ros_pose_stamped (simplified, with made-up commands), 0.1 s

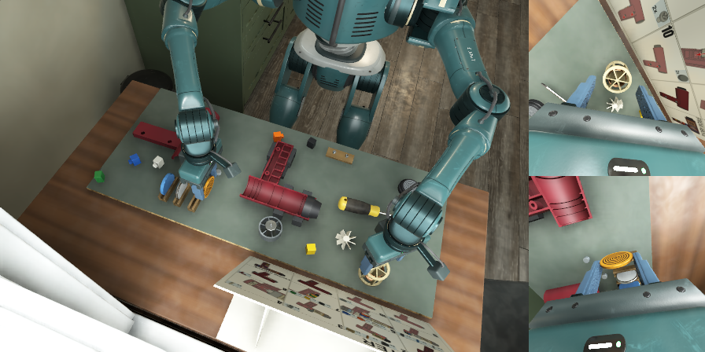R 600 -162 96, 0 0 -100, 100 -1 0, 56. L 636 263 96, 3 3 -100, 68 -73 0, 72. Base. Camera 973 99 839, -51 -16 -85, -36 93 3
right_pose: {position: {x: 0.6005, y: -0.1622, z: 0.0958}, orientation: {x: 0.710, y: 0.704, z: 0.000, w: 0.001}}
right_gripper: {position: 0.0559}
left_pose: {position: {x: 0.6356, y: 0.2631, z: 0.0963}, orientation: {x: -0.930, y: -0.366, z: -0.022, w: 0.010}}
left_gripper: {position: 0.0722}
base: {forward: 0.0000, left: 0.0000, turn_left: 0.000}

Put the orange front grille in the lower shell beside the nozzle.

right_pose: {position: {x: 0.5862, y: -0.1074, z: 0.1038}, orientation: {x: 0.710, y: 0.704, z: -0.001, w: 0.001}}
right_gripper: {position: 0.0520}
left_pose: {position: {x: 0.6356, y: 0.2635, z: 0.0961}, orientation: {x: -0.931, y: -0.365, z: -0.022, w: 0.009}}
base: {forward: -0.0002, left: -0.0002, turn_left: 0.000}
